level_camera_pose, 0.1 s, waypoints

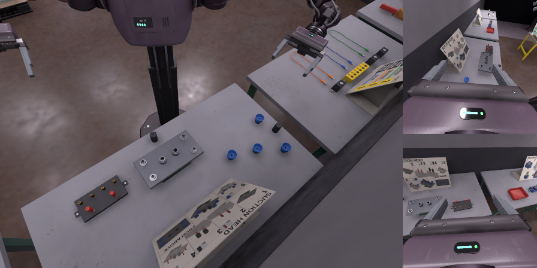R -482 415 378, 29 52 -81, -89 -17 -43, 110. L 331 472 538, -61 35 -71, -76 2 65, 110. Base. Camera 923, 6 88 48, 100 -6 0
R380604344529552419411483457110 L583618384439535429424502565110 B500500500

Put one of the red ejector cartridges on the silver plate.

R380620334528551419411482458072
